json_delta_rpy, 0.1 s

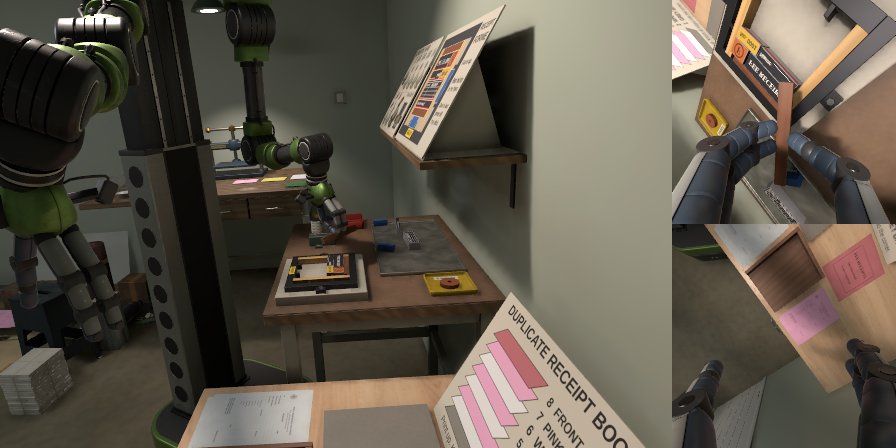R 529 -682 273, 0 0 -100, 100 0 0, 126, tips 0 -75 146, 12 74 147, -12 74 147. L 407 98 106, 47 -12 -88, -80 37 -48, 9, tips 0 12 144, 12 -15 145, -12 -14 146. Base. Camera 1013 -891 473, -50 82 -29, 86 50 -7

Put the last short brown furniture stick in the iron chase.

{"left": {"position": {"x": -4.5, "y": -18.6, "z": 0.0}, "rotation": {"roll": -2.2, "pitch": 2.8, "yaw": 7.2}, "grip": 0.00}}
